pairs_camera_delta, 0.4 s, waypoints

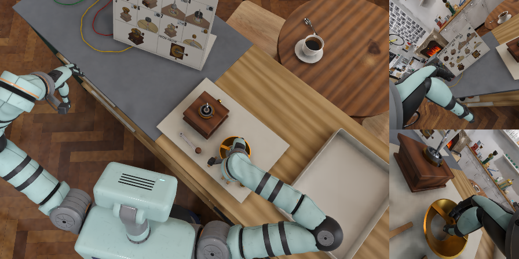R 147 77 1031, -1 31 95, 37 -89 29, 21, tips 13 22 105, 18 55 105, 4 56 105. L -331 -111 771, 0 31 95, -21 93 -30, 81, tips 13 10 103, 18 -89 104, 3 -90 105. Base. Camera 1073, 0 -30 -95

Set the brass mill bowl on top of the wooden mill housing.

R: rotation rx=+0.1 ry=-0.1 rz=-0.1 grip=-7 thumb thumb_x=+0 thumb_y=+0 thumb_z=-1 index index_x=+0 index_y=-8 index_z=+0 middle middle_x=+0 middle_y=-7 middle_z=+0 | L: position x=+0 y=+0 z=+0 | base forward=+0 left=+0 turn_left=+0.0
